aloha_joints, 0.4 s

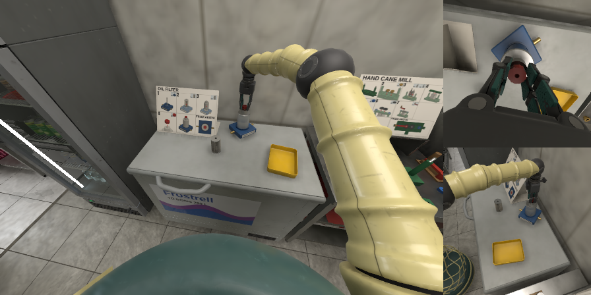R joints 113 -9 31 43 -25 -74 33, 975 83 198, 0 0 -100, -9 -100 0, 30. Torso joints 667. Camera 130 20 658, 69 17 -70, 24 -97 0
[1.981, -0.150, 0.533, 0.754, -0.445, -1.292, 0.581, 0.27, 0.667]

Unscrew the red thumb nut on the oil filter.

[1.948, -0.111, 0.665, 0.742, -0.591, -1.336, -0.243, 0.18, 0.666]
